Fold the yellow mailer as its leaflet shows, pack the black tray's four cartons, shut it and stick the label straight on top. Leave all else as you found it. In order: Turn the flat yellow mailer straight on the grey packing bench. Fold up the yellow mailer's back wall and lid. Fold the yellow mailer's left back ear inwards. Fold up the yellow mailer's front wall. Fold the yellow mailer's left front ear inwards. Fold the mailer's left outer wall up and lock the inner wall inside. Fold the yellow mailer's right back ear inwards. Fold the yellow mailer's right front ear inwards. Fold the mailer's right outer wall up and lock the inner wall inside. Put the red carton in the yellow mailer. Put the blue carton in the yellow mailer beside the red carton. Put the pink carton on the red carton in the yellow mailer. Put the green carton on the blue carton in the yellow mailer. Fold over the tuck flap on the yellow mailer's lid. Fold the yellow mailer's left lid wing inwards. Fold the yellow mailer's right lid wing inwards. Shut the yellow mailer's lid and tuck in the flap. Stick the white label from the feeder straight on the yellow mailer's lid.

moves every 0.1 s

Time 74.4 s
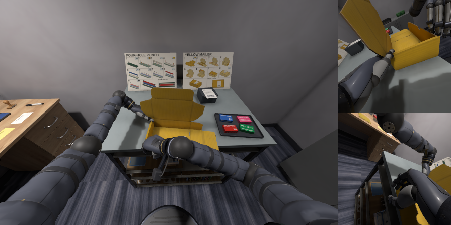C544 R479628311485598510417482554024t515527624i521566625m504567625r487567622l472569609e578620287 L464638365517595474401517496029t554396574i527357597m505346602r483358601l460377585e424599303 E498544

R503478503499499499500
R508471508498497497500l495503500 Lt495502506
R514474515497495495500l502498500 Lt496501504i501500500
R518482523496495494500l505496500 Lt496501505
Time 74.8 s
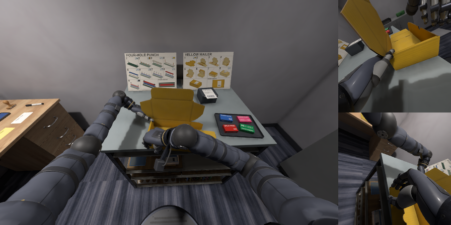C544 R483617314489599507415487551024t515527624i521566625m504567625r487567622l467573609e577613294 L465638364517595474402517497029t555396574i527357597m505346602r483358601l460377585e425599303 E498544

R521490534495496493500l505496500 Lt495502506i501500500
R521495544495496493500l503497500 Lt495503507i500501501
R520501544496497493500 Lt494502506i500501502
R519507537497498494500 Lt495503507i500500501
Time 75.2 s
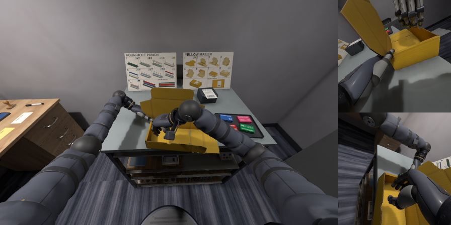C544 R492614330499600500411499546024t515527624i521566625m504567625r487567622l472569609e581605300 L465638364517595474402517497029t555396574i527357597m505346602r483358601l460377585e424599303 E498544

R516518527498499495500 Li500500501r500500499
R512529519498499497500 Lt495503507
R507538510499499498500 Li500500499r500500499
R502542505 Li500502502r500496495
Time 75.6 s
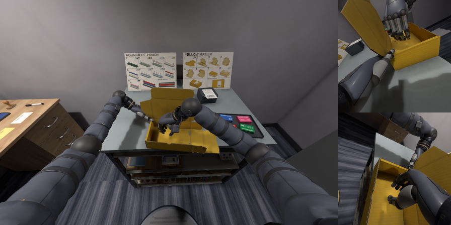C544 R498625338504600497411505544024t515527624i521566625m504567625r487567622l472569609e584605299 L465638364517595474402517496030t555396575i527357598m505346602r483360604l460377585e424598303 E498544

R500537501 L500508500502500499500t495502506i500500499
R500526501 L501506500504499492500i500499499
R500514501 L501501502507500489500r499496495
R499506500 L500494504509502490500
